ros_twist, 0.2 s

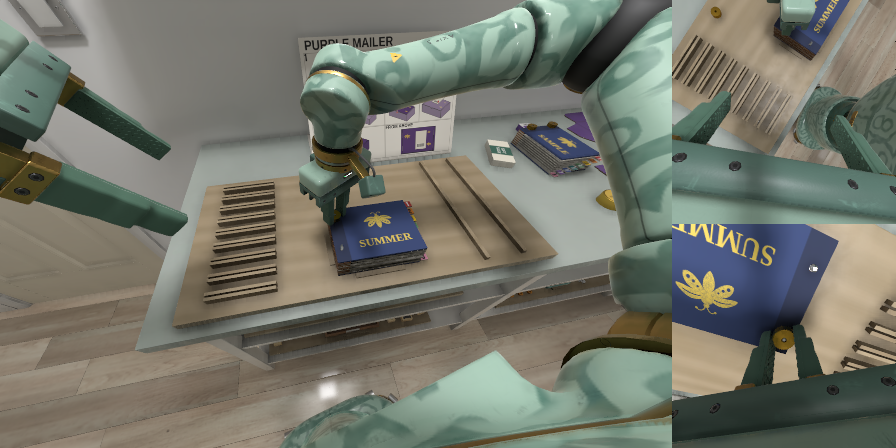R 465 -125 85, 1 3 -100, -39 92 2, 22. L 415 68 266, 8 -46 -88, -99 -17 0, 110. Base. Head -21 51. Camera 203 -27 402, 58 -22 -78, -36 -93 0

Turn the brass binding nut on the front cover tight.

right_twist: {linear: {x: 0.000, y: -0.002, z: 0.000}, angular: {x: 0.01, y: 0.05, z: -1.77}}
right_gripper: {position: 0.000}
left_twist: {linear: {x: 0.000, y: 0.000, z: 0.000}, angular: {x: 0.00, y: 0.00, z: 0.00}}
left_gripper: {position: 0.110}
cmd_vel: {linear: {x: 0.000, y: 0.000}, angular: {z: 0.00}}
head: {pan: 0.00, tilt: 0.00}
